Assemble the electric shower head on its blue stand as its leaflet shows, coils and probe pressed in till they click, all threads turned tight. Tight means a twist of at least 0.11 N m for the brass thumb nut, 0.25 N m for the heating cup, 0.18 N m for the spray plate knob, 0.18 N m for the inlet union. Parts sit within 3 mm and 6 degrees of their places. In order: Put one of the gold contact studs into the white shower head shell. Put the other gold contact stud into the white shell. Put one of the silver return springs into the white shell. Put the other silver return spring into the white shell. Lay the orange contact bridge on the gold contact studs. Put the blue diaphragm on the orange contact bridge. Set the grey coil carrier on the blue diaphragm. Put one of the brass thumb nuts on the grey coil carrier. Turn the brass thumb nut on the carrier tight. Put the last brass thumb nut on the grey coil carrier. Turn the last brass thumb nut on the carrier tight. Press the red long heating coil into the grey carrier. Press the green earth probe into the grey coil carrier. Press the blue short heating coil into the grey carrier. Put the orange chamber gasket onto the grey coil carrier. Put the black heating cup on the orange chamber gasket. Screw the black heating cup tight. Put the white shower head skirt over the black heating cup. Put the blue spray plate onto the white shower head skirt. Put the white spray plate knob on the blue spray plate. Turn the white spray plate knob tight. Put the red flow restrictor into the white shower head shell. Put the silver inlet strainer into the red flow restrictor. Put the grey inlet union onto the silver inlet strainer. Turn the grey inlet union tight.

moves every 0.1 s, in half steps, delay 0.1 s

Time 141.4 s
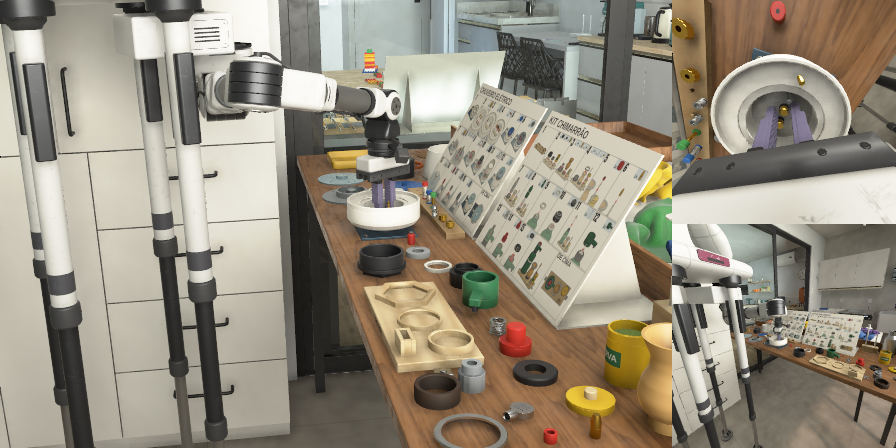C517 R521622663502600499421500439020e462543597

R504460501e499488504
R523444512500504500500
R549442530500508500503
R575462547499512502500
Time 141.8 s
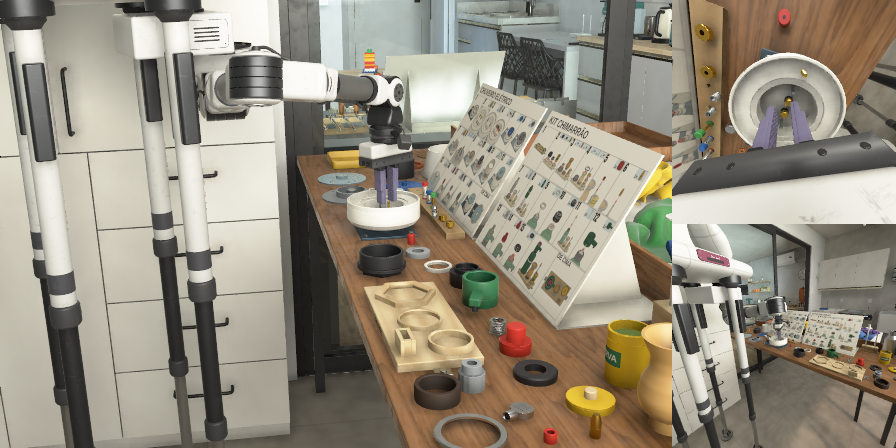C517 R525612666502600499419501441020e466539599

R590488559499516502500
R599508564500516500500
R595520563500516500500
R574536549500512500500
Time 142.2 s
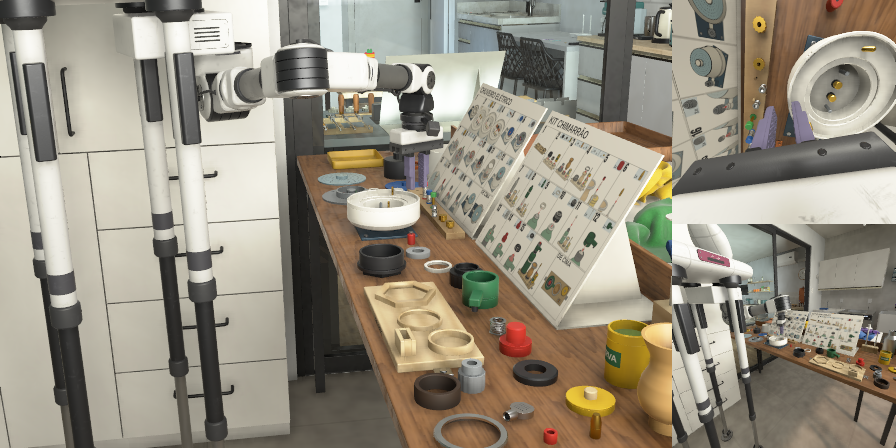C517 R544611679501600499413500450023e487540610

R548552532500510500500
R524546515
R509528505
R502512501
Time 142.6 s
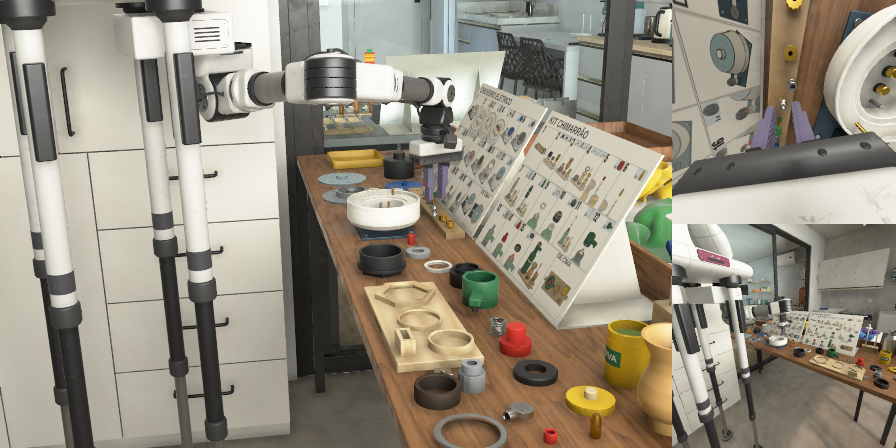C517 R551619683500600499411500454023e494545615

hold
hold
hold
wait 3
R500512500
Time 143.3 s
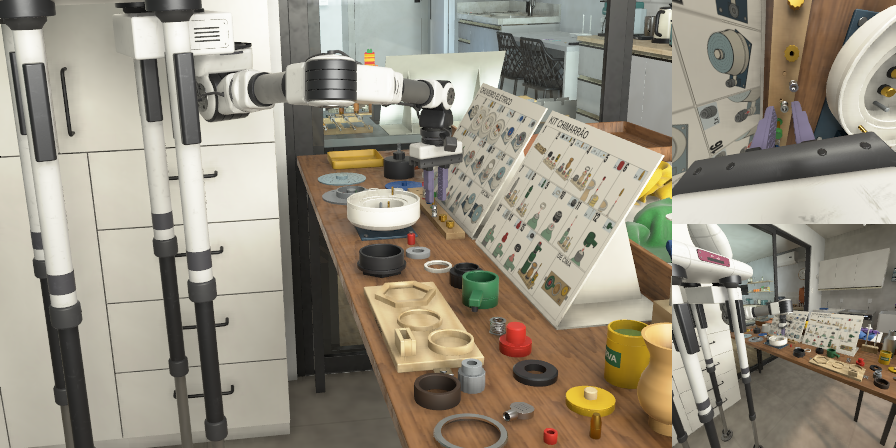C517 R551620683501600499411500454023e494545614

R500524500501500498500
R499528502
R497520501
hold
